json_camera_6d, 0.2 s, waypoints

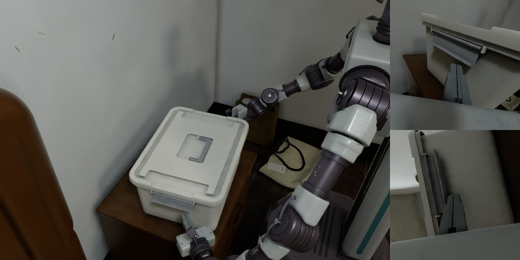R 106 -4 1470, -76 42 -50, 0 76 65, 0. L -41 271 1147, -38 -60 70, 92 -25 29, 0. Camera 1072, 0 -76 -65
{"right": {"position": [0.106, -0.004, 1.470], "rotation": [-0.652, -0.492, 0.576, -0.001, 0.761, 0.649], "gripper": 0.000}, "left": {"position": [-0.041, 0.271, 1.147], "rotation": [-0.001, -0.761, -0.649, 0.923, -0.250, 0.292], "gripper": 0.000}}

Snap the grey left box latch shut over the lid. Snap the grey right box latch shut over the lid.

{"right": {"position": [0.101, 0.002, 1.454], "rotation": [-0.654, -0.494, 0.573, -0.002, 0.758, 0.652], "gripper": 0.000}, "left": {"position": [-0.036, 0.256, 1.154], "rotation": [-0.001, -0.761, -0.649, 0.924, -0.250, 0.291], "gripper": 0.000}}
